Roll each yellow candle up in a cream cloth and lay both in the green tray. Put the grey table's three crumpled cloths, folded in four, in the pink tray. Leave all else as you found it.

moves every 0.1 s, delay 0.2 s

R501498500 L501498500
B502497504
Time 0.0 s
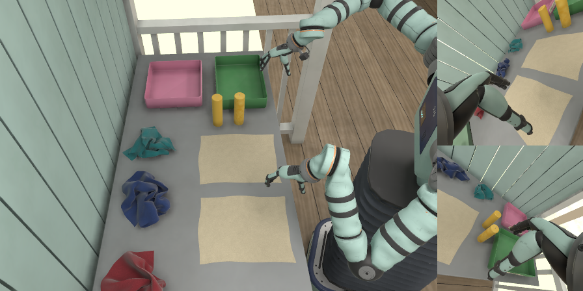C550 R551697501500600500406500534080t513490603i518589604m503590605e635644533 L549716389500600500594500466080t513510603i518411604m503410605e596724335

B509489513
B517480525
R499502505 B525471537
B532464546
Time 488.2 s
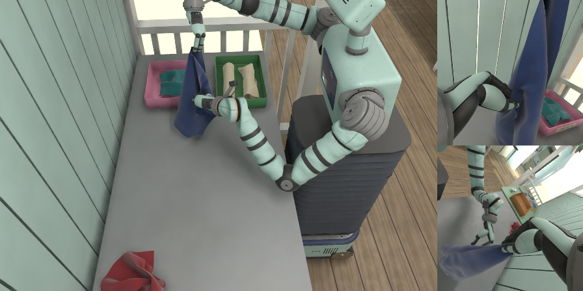C550 R484664486486599500519503402000t512534606i517542605m502542606e527658550 L484710482487552585599509510000t512469605i518456606m503456606e558739413

Li500494500m500496499
Lt500502500i500498500
hold
hold
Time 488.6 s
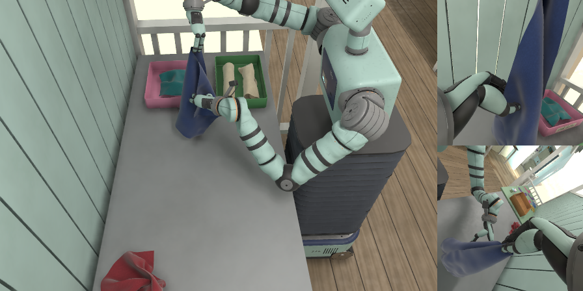C550 R484664486486599500519503402000t512534606i517542605m502542606e527658550 L484710482487552585599509510014t512474605i518447605m503447605e558739413

hold
L502499501
L502500501
hold
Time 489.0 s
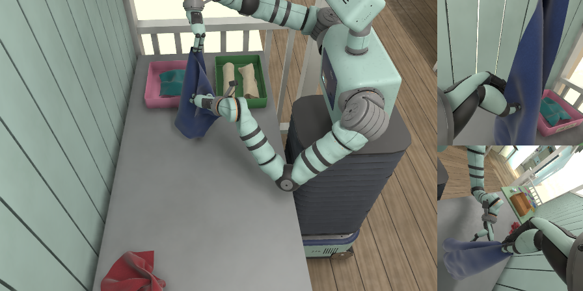C550 R484664486486599500519503402000t512534606i517542605m502542606e527658550 L484711482487552585599509510014t513474604i518447606m503447605e558739413

L501499501
L501500501
hold
hold
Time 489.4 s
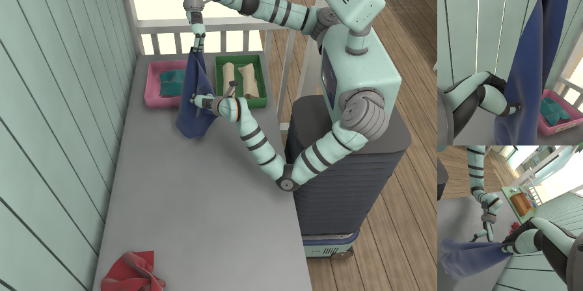C550 R484664486486599500519503402000t512534606i517542605m502542606e527658550 L484711483487552585599509510014t513474604i518447606m503447605e558739413

hold
hold
hold
hold
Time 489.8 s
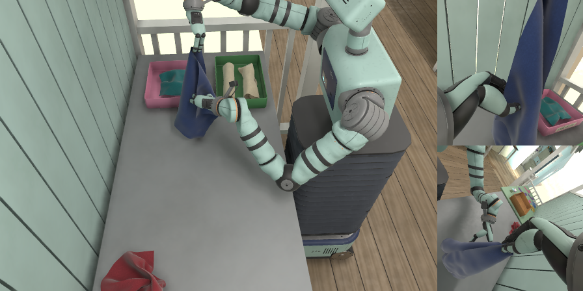C550 R484664486486599500519503402000t512534606i517542605m502542606e527658550 L484711483487552585599509510014t513474604i518447606m503447605e558740413

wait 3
L501501500
L501505500
L500508500
L500511500
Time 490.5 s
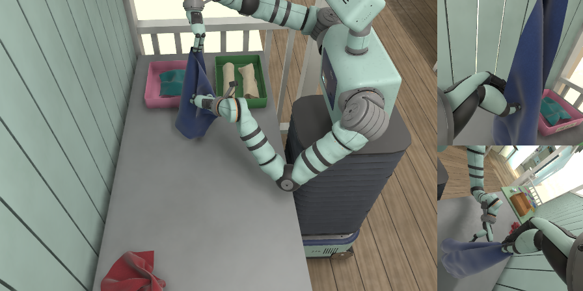C550 R484664486486599500519503402000t512534606i517542605m502542606e527658550 L484712483487552585599509510014t513474604i518447606m503447605e559740413

L499512500
L499511500
L499510499
L499510499501501499500
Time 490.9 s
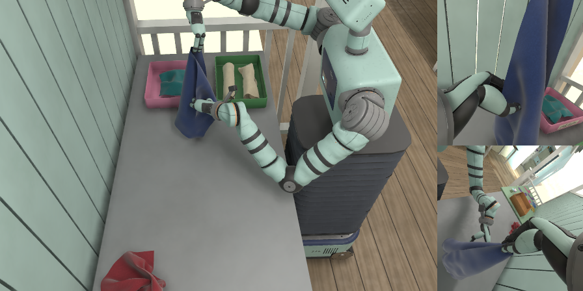C550 R484664486486599500519503402000t512534606i517542605m502542606e527658550 L483717483487552585599509510014t513474604i518447606m503447605e561742413

L498510499503505498500
L498510498504508497500
L497510497505509497500
L497509497506509497500
